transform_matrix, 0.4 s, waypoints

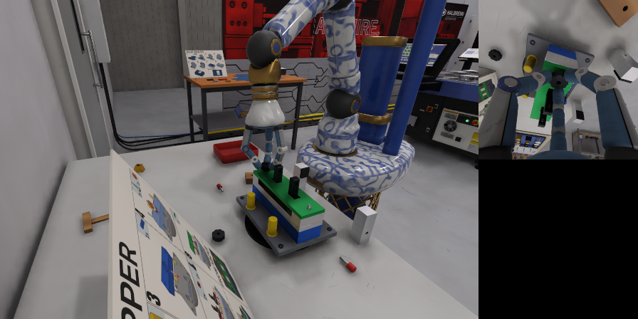R 490 49 124, 5 15 -99, -88 48 3, 22, tips 0 -19 146, 17 8 146, -16 10 146. Base. Camera 899 411 394, -60 -67 -44, -75 66 2
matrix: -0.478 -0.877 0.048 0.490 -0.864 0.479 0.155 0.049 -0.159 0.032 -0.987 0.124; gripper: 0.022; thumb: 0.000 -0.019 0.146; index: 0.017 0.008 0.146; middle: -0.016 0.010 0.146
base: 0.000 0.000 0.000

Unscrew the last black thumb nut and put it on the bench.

matrix: -0.090 -0.995 0.043 0.490 -0.983 0.096 0.157 0.050 -0.161 -0.028 -0.987 0.123; gripper: 0.007; thumb: 0.000 -0.018 0.146; index: 0.016 0.007 0.145; middle: -0.014 0.009 0.145
